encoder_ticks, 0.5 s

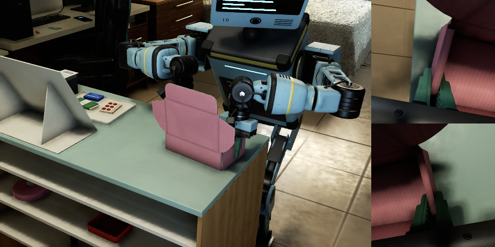R joints 130 25 -83 99 90 -95 80, 529 -74 53, 10 3 -99, -10 -99 -4, 9. L joints 131 32 -89 99 90 -91 61, 551 135 31, 9 0 -100, -10 -99 -1, 9. Torso joints 258. Base. Camera 1686 597 726, -78 -44 -44, -50 86 3
3523,2333,1101,3179,3067,971,2961,9,3536,2415,1037,3174,3068,1013,2741,9,258,0,0,2048

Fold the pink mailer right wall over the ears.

3517,2333,1080,3182,3057,985,2963,19,3532,2411,1031,3170,3065,1012,2742,0,259,0,0,2048
